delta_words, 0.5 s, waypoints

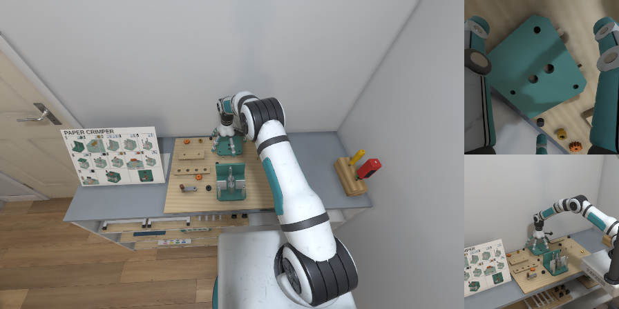R -24 829 696, 0 100 0, -100 0 -5, 158, tips 0 -99 143, 94 -30 143, 58 79 143, -58 79 143, -103 -34 138. Base. Camera 905, 0 81 59, 100 0 0

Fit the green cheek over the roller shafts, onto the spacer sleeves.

R down 40 away 12 tipaway 0t500501501i500500500m499500500r500500500l498500499 B500499500
